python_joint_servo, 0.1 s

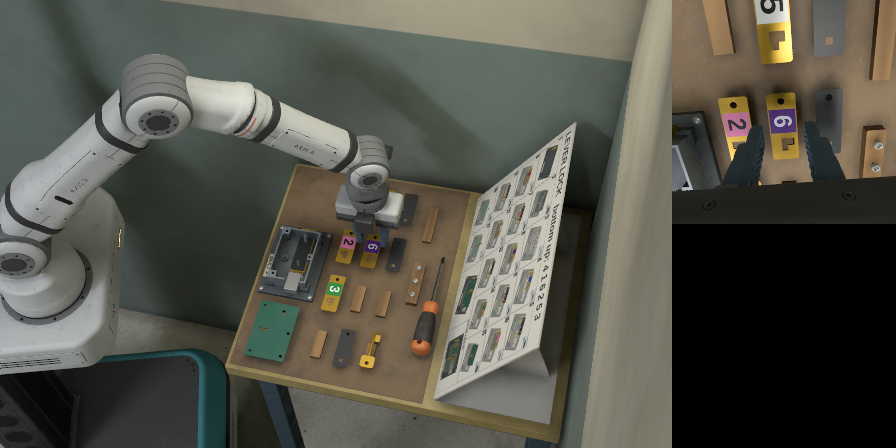R joints -5 43 92 0 46 -67, 644 54 45, -1 0 -100, 95 -31 0, 34. Torso joints 516. Base. Camera 645 -918 1544, -4 56 -83, 100 -6 -8
arm.servo_j([-0.093, 0.747, 1.606, -0.003, 0.795, -1.163])
arm.gripper.move(0.034)
torso.move(0.516)
base.move(0.000, 0.000, 0.000)

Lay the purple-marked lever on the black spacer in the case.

arm.servo_j([-0.095, 0.769, 1.613, -0.003, 0.766, -1.161])
